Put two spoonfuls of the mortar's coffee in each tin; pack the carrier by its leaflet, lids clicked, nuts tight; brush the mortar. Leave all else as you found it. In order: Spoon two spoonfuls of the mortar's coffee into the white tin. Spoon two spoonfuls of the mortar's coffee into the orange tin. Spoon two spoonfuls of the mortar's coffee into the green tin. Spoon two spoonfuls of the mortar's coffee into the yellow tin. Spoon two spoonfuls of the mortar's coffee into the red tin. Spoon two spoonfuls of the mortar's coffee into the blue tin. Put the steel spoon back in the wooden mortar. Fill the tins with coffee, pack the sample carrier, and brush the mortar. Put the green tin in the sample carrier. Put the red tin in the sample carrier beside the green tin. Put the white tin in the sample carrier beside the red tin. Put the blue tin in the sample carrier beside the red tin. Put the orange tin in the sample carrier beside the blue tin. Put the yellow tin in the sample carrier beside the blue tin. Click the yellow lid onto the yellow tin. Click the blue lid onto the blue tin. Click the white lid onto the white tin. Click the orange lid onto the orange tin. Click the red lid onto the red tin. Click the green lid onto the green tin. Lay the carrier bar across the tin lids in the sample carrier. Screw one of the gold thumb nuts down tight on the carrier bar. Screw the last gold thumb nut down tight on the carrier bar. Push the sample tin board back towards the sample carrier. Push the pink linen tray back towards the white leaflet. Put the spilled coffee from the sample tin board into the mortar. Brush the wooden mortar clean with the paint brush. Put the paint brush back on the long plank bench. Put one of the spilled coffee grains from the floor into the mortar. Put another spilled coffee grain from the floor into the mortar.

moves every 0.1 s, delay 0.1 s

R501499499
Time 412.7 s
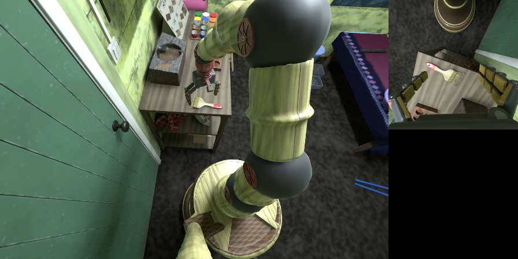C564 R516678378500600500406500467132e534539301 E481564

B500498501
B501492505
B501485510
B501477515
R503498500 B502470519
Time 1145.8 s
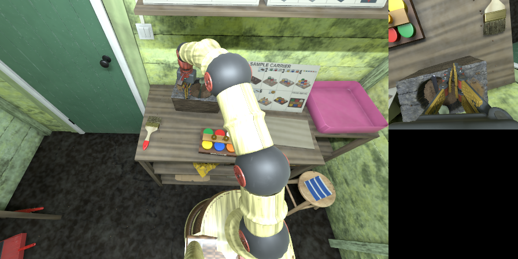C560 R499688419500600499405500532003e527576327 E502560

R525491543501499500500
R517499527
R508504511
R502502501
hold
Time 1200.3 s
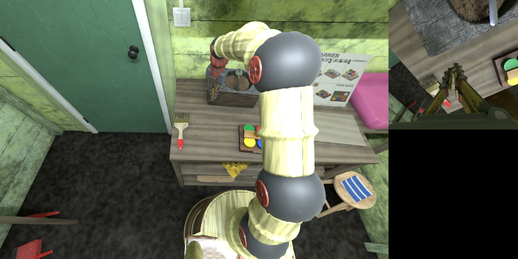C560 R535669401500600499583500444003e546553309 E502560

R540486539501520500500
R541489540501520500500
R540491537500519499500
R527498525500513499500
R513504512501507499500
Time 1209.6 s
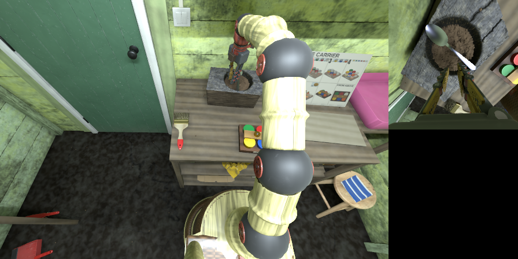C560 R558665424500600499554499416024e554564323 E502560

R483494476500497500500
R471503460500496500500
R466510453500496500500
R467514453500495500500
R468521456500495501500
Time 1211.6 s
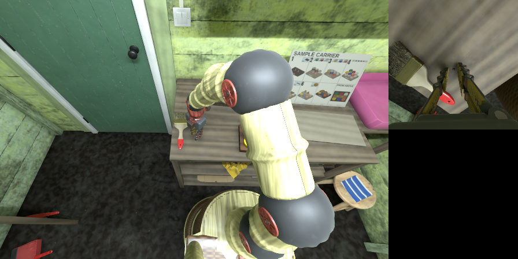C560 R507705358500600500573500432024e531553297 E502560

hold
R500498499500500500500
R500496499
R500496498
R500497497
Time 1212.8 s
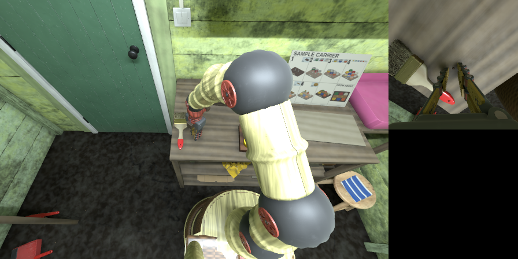C560 R507705358500600500573500432024e531553297 E502560

hold
hold
R501500499500500500488
hold
hold
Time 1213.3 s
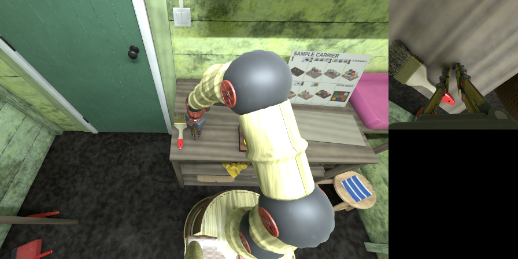C560 R507705358500600500573500432014e531553297 E502560

hold
hold
hold
hold
R501494499
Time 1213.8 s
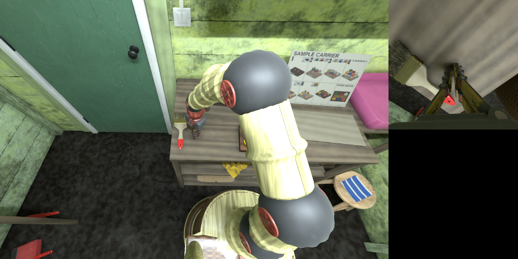C560 R507706357500600500573500432003e531553297 E502560

R501487499
R506478506
R515472518500502500500
R524470530500503500500
R530470538500504500500
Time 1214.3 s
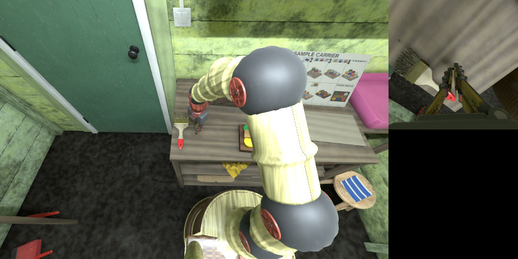C560 R513695365500600500572500430003e535550296 E502560

R533470541500505500500
R533469543500505500500
R533470542500504500500
R534470542500504499500
R534470542500505499500
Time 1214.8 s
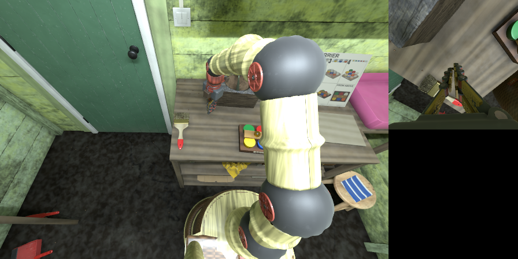C560 R531679388499600499565500424003e543550302 E502560

R533470543501505499500
R534472543501504499500
R535475543501504500500
R535480545501505500500
R536486546501505499500
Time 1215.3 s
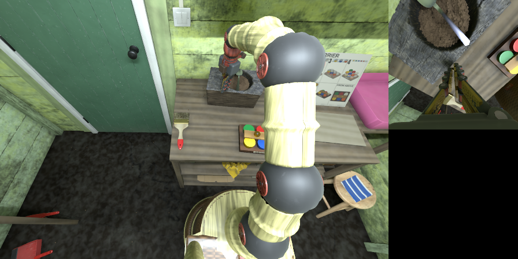C560 R549665412499600499558500419003e551557314 E502560

R530494538500504499500
R519502523501503500500
R508505509
R503501501
hold
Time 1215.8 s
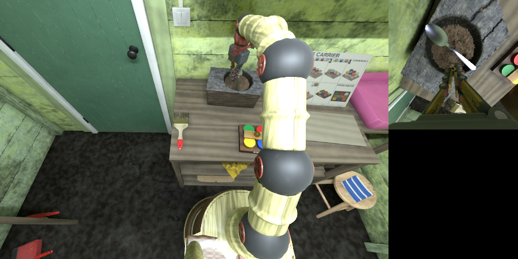C560 R558665423500600499554500416003e554564322 E502560

hold
hold
hold
R500498499500500500521
R501498498
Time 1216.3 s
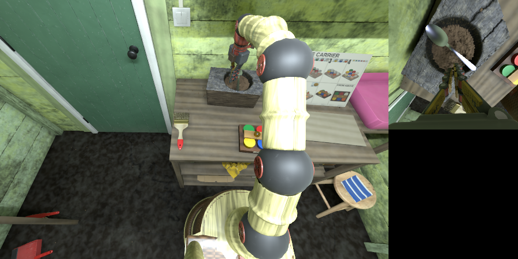C560 R558665424500600500554500416003e554564323 E502560

hold
hold
hold
hold
hold
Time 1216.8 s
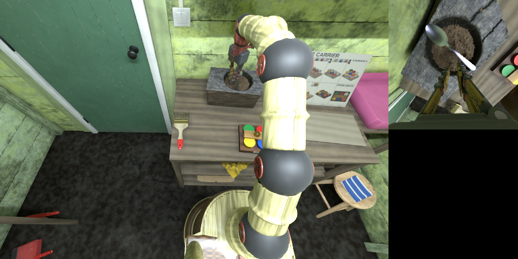C560 R558665424500600500554500416024e554564323 E502560

hold
R500497499
R498491498500501500500
R493486496500502500500
R473485490500507500500
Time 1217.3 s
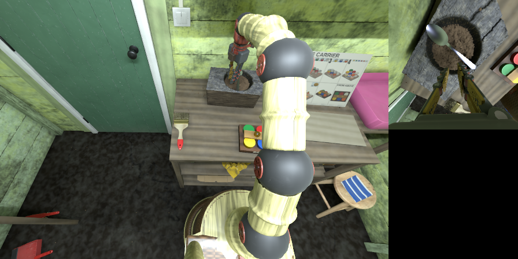C560 R557663423500600500554500416024e554564322 E502560

R452490483500513500500
R442495480500515500500
R443500481500514500500
R448510482499513500500
R454521483499513501500
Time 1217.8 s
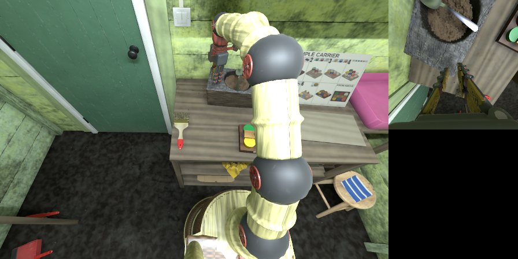C560 R528662415501600500530500405024e542558316 E502560

R459532486500512501500
R461540486500510501500
R462545486500509501500
R463546487500510501500
R464548486500510501500
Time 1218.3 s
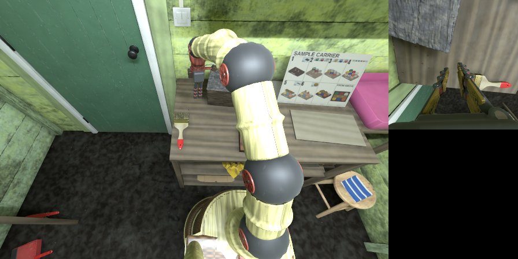C560 R506685408501600499510499401024e531565318 E502560

R466545487500509501500
R477536491500506500500
R489526496501503501500
R498518497501501501500
R501513498
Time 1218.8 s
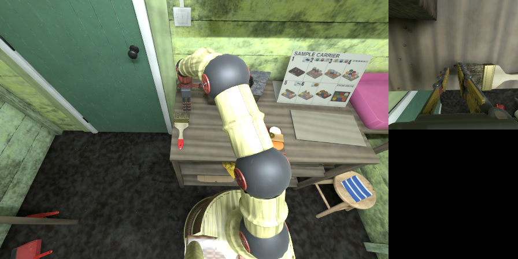C560 R495704404500600499500499400024e524574322 E502560

R501506499
hold
hold
R501501499500500500490
R501501499500500500490
R501501499500500501490
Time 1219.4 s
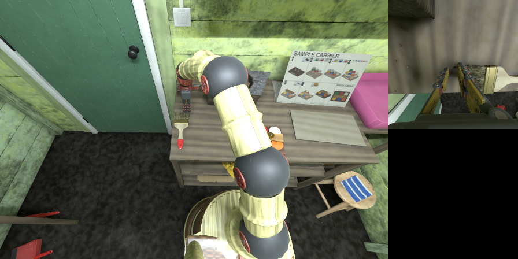C560 R495705405500600500500500400024e523575323 E502560

hold
R501501499500500500485
hold
hold
hold
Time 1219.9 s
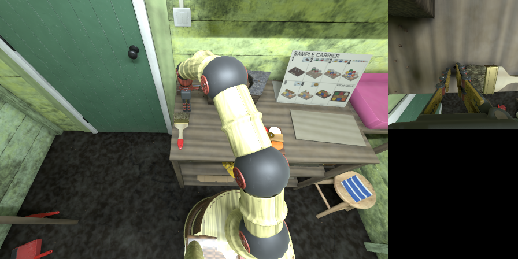C560 R495705405500600500500500400014e523575323 E502560

hold
R501500498
hold
hold
R501495498
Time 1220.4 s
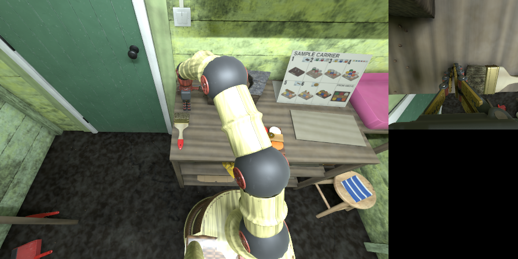C560 R495706404500600500500500400003e523575323 E502560

R501488498
R505476501
R511463503
R517454505
R523450506
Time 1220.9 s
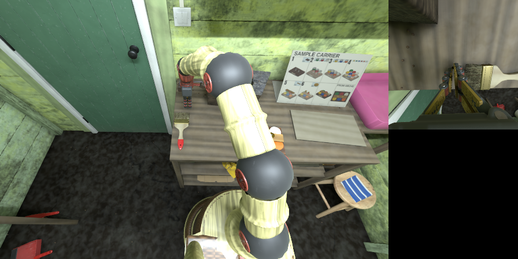C560 R498694405500600500500500400003e527567319 E502560

R528451508
R531454510
R535461511
R540469512
R546477514
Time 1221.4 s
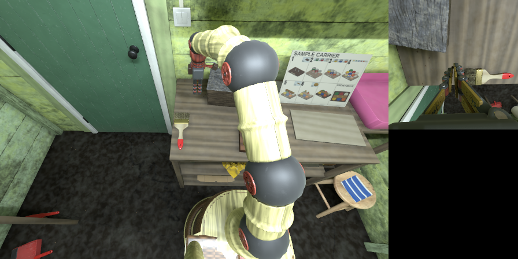C560 R514671411500600500500500400003e537560315 E502560

R550484516
R553489516
R555492516
R555492517
R555492517
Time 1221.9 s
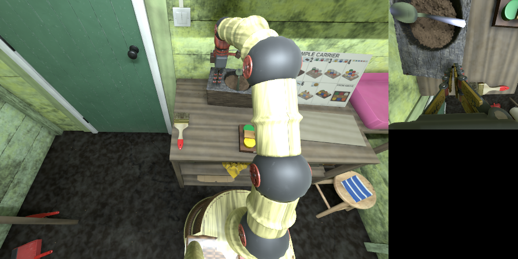C560 R539665418500600499500499400003e546561319 E502560

R545497512
R526503507
R510505502
hold
hold
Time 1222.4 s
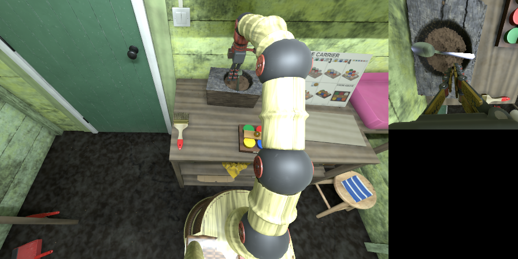C560 R558665424500600499500499400003e554565323 E502560

R500499498
R501499499
R501499499500499500521
hold
hold
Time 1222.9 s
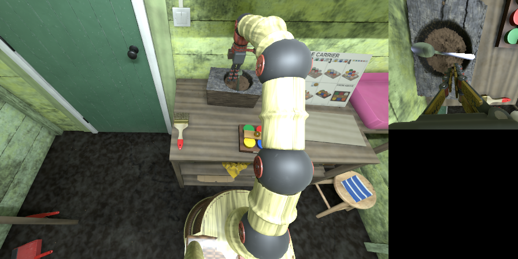C560 R558665424500600499501499400003e554565323 E502560

hold
R501498499
hold
hold
hold
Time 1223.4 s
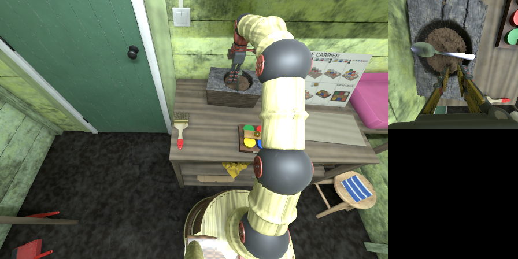C560 R558665424500600499501499400024e554565323 E502560

hold
hold
R499491499500501500500
R493485499500503500500
R472485503500508500500
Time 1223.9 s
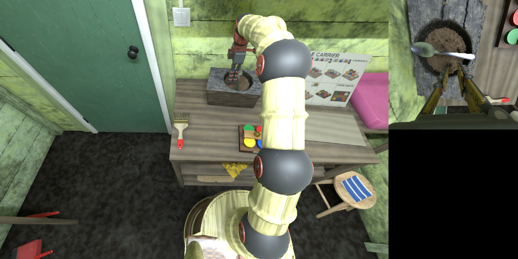C560 R558664424500600499500499400024e554565323 E502560

R452490508500513500500
R442496511500515500500
R444501511500515500500
R449511508500514501500
R455521507501512501500
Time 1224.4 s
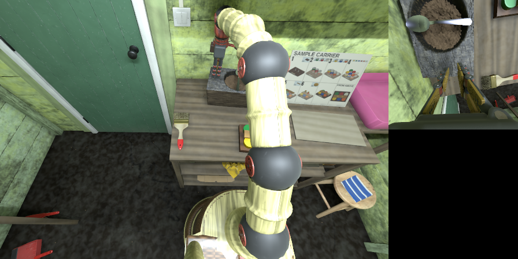C560 R531661430501600499475499403024e541570328 E502560

R460533507501511501500
R462541507500510501500
R464546506500510501500
R465547506501510501500
R466547505501510500500
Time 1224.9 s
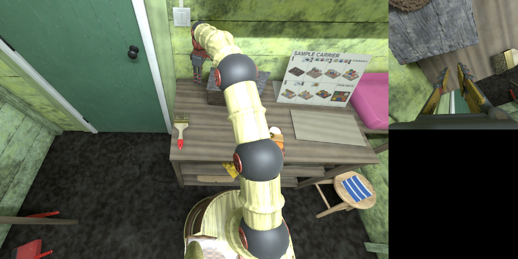C560 R509683434500600499456499410024e530586336 E502560

R468545505501509500500
R478536503501506501500
R491525501
R499515500
R502511498
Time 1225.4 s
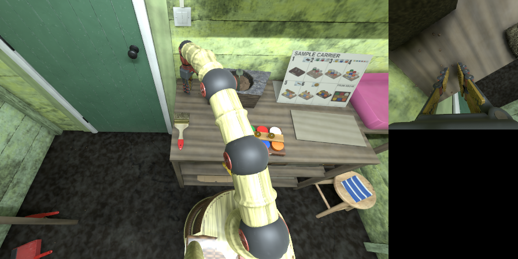C560 R497703436500600499446499416024e524599340 E502560

R502506499
hold
hold
R501498498
R501496498
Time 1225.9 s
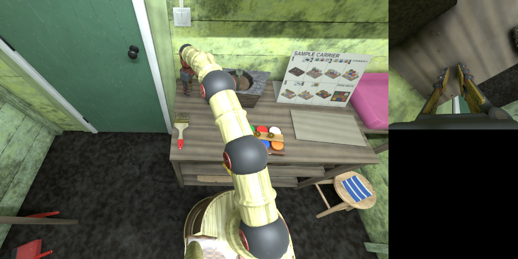C560 R497705437500600500446500416024e524600341 E502560

R502496498
R504497497
R504499497
R502502498
hold
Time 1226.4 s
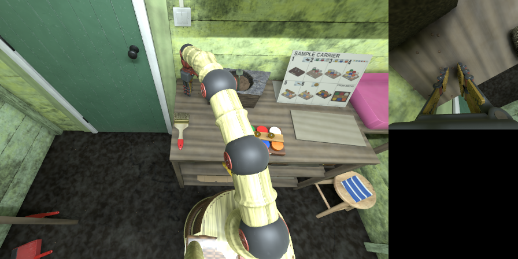C560 R498705436500600500446500416024e525599340 E502560

hold
R500501498500500500490
R500501498500500500490
R501501498500500500490
hold
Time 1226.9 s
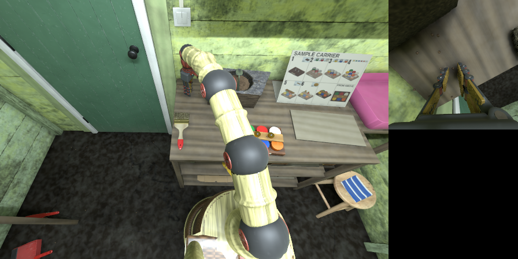C560 R498705436500600500446500416024e524599341 E502560

hold
R501501498500500501485
hold
R500500498
hold
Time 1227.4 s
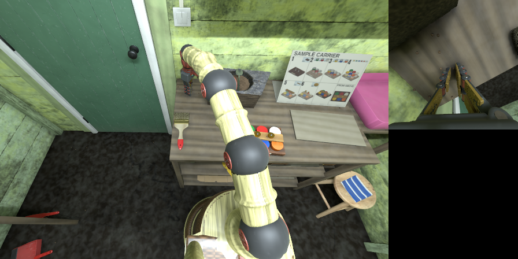C560 R498705436500600500446500416014e524599340 E502560

hold
R500500498500500500500
hold
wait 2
R501497498
R501490498
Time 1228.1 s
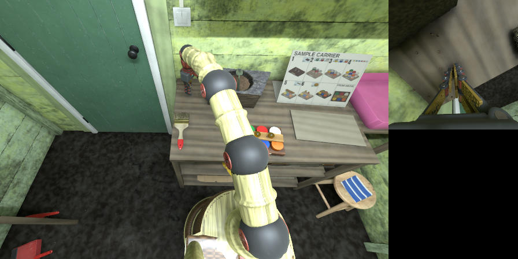C560 R498706436500600500446500416003e524599340 E502560

R503481498
R513467497
R524457495
R533449494
R538448492
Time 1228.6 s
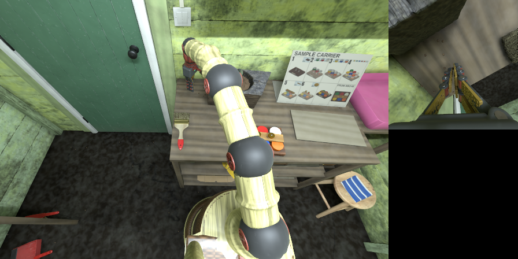C560 R505691435500600500446500416003e530586335 E502560

R539448492
R540450492
R542457492
R546466491
R551479490
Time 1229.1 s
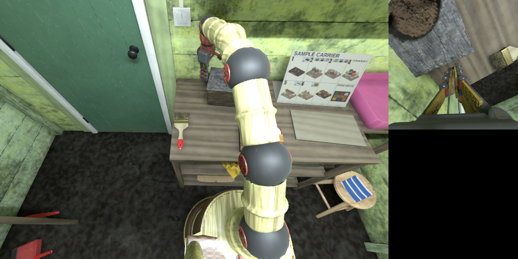C560 R523668431499600501446500416003e539573329 E502560

R555490489
R556500489
R552504489
R539505492
R524502494
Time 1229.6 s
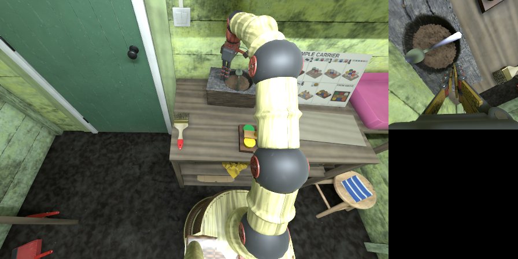C560 R554665425499600500446500416003e553565324 E502560

R511500497
hold
hold
hold
R501498498500500500521
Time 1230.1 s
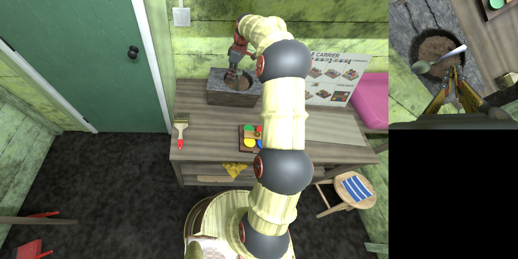C560 R558665425500600500446500416003e554565323 E502560

hold
hold
hold
hold
hold
hold
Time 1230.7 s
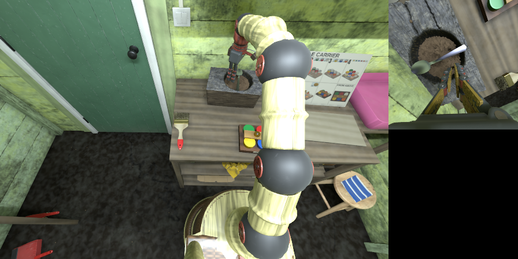C560 R558665425500600500446500416014e554565323 E502560

hold
R500497499
R499490500
R493481502500501500500
R475473507500502500500
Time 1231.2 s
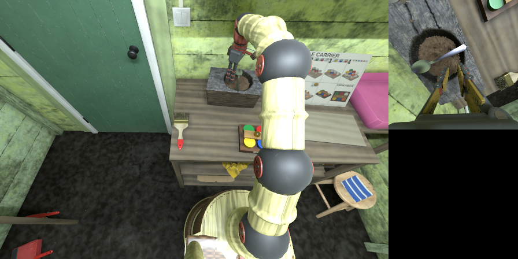C560 R557664425500600500446500416024e554565323 E502560

R457472513500503500500
R448484516500503500500
R449500516500503500500
R451518515500503500500
R453530515500503501500
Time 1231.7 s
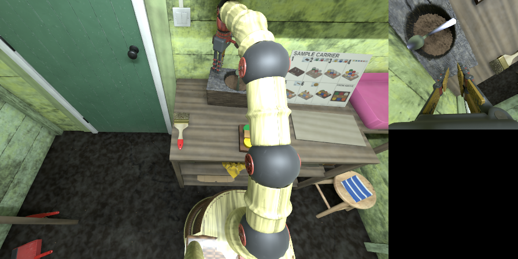C560 R534656433501600499441500419024e542573330 E502560

R457539513501503501500
R462544511501502501500
R467549509501502501500
R471553509501502501500
R473555508501502501500
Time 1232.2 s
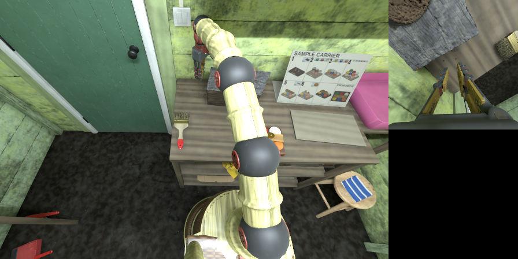C560 R512680440500600499437500422024e531592340 E502560

R475553507
R484541504501501500500
R493529501
R498518499
R501512498
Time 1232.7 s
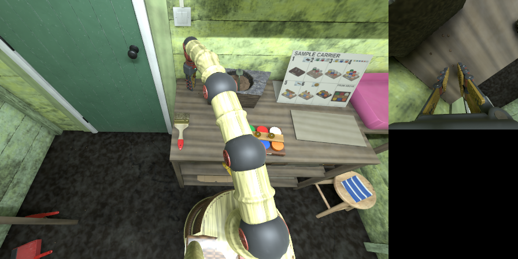C560 R502703443501600499436500423024e527607344 E502560

R502506498
hold
hold
R501498498
R501496498
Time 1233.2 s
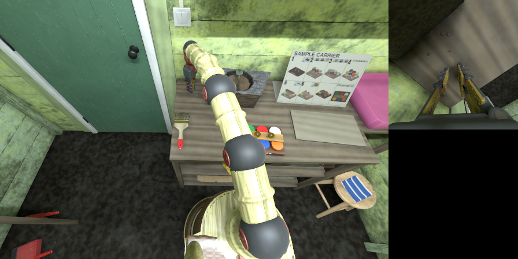C560 R502705444500600500436500423024e526607345 E502560

R502496498
R503497497
R502500497
R501502498
hold
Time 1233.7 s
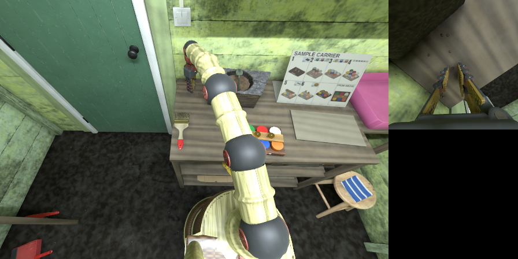C560 R503705443500600500436500423024e527607344 E502560

hold
R501501498500500500490
R501501498500500501490
R501501498500500501490
hold
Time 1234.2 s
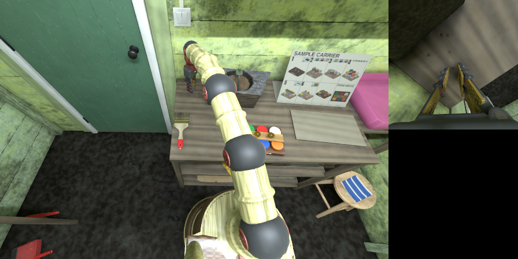C560 R503705444500600500436500423024e527607345 E502560

hold
hold
R501501497500500500489
R501500497
hold
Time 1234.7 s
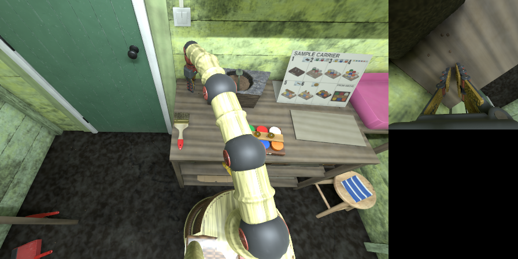C560 R503706443500600500436500423008e527607344 E502560

hold
R501495499
R501488499
R505476498
R512463497
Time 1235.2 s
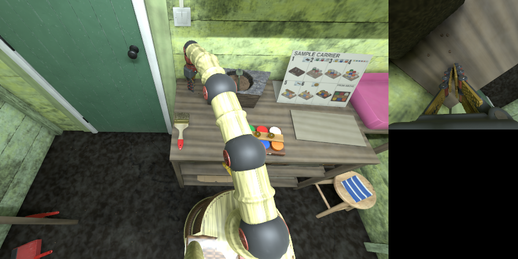C560 R503703443500600500436500423003e527604343 E502560

R519454496
R524449496
R528448496
R530449496
R533453495
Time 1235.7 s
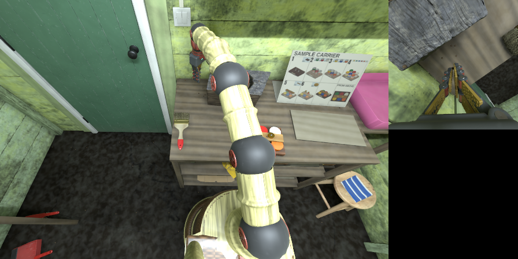C560 R514678442500600501436500423003e534588338 E502560

R538456495
R543461494
R547467494
R549478494
R550491494
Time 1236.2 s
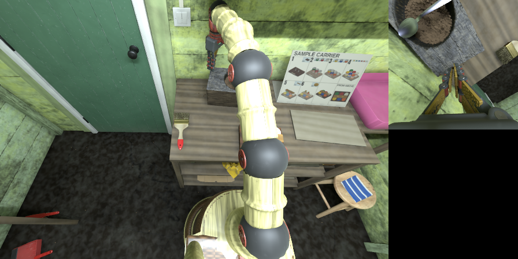C560 R536658440500600501436500423003e546577334 E502560

R547507493
R543517495
R534519495
R524514496
R513506497
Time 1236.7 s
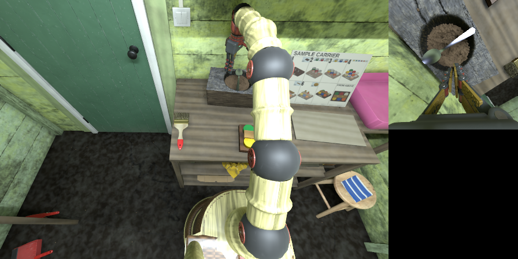C560 R558664437499600500436499423003e555576333 E502560

hold
hold
hold
hold
R501499498500500500521
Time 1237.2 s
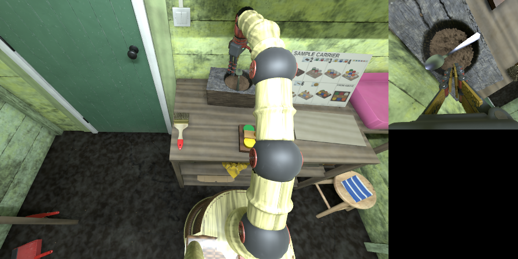C560 R560665437500600500436500423003e555576333 E502560

hold
hold
hold
hold
hold
